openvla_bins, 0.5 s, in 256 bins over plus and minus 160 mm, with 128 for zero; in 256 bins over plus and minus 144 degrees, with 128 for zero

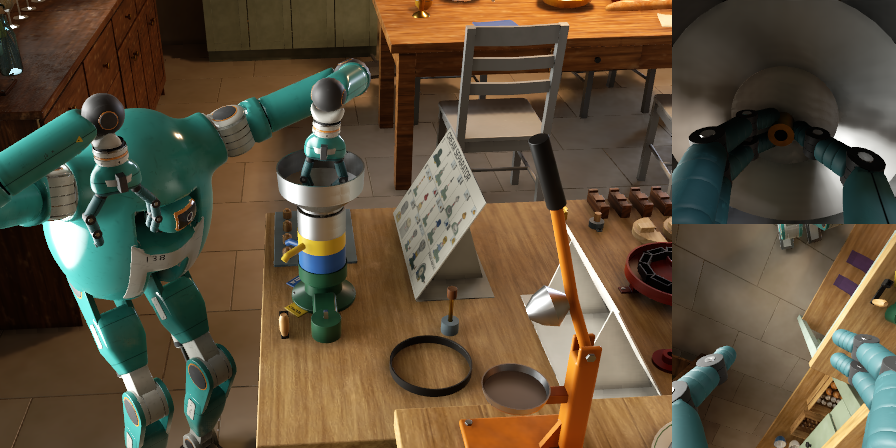R -393 12 1474, 3 86 52, 84 -30 45, 86, tips 0 -53 145, 12 51 147, -12 51 147. L -31 -71 1775, -7 86 51, 99 10 -3, 9, tips 0 14 144, 12 -12 146, -12 -12 146. Base. Camera 1871, -2 -86 -51

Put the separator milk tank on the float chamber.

128 128 128 128 128 128 175 128 128 128 128 128 128 128 128 128 128 136 133 128 128 128 0 128 128 128 128 128 128 128 128 128 128 128 128
